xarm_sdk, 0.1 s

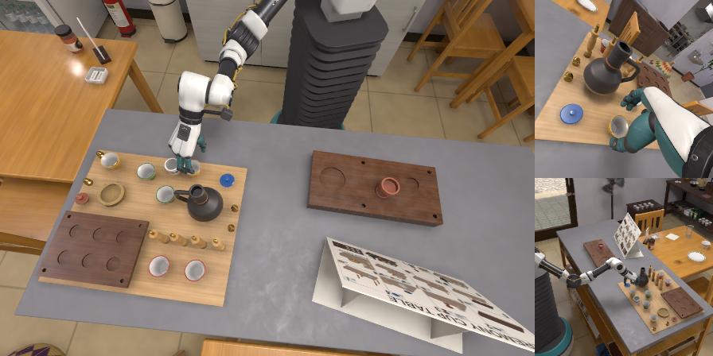R 497 -665 109, 0 0 -100, 78 -62 0, 65, tips 15 7 124, 24 86 125, 6 86 125, -10 40 66, -21 40 59. Base. Camera 896 -554 791, -39 12 -91, 24 97 3
arm.set_servo_cartesian([496.5, -664.7, 109.5, -179.8, -0.2, 51.6])
arm.set_gripper_position(571)
arm.move_thumb(14.9, 6.8, 124.3)
arm.move_index(23.8, 86.2, 125.3)
arm.move_middle(5.9, 86.4, 125.3)
arm.move_ring(-9.7, 40.2, 65.7)
arm.move_little(-20.9, 39.5, 59.1)
base.move(0.0, 0.0, 0.0)

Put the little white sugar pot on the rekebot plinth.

arm.set_servo_cartesian([476.4, -718.2, 102.1, -180.2, -0.1, 45.2])
arm.set_gripper_position(574)
arm.move_thumb(15.0, 6.8, 124.3)
arm.move_index(23.8, 86.8, 125.2)
arm.move_middle(5.8, 87.2, 125.3)
arm.move_ring(-9.8, 40.2, 65.4)
arm.move_little(-21.5, 39.5, 58.4)
base.move(0.0, 0.1, 0.0)
